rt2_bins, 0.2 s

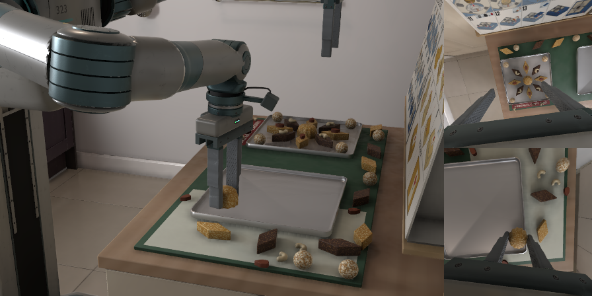R 509 -145 53, -1 0 -100, -23 -97 1, 49. L 616 429 243, 0 0 -100, 0 -100 0, 128. Base. Camera 816 -1118 518, -29 90 -34, 95 31 0

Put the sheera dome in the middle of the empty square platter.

0 149 161 126 128 128 126 160 128 128 128 128 128 128 0 128 128 128
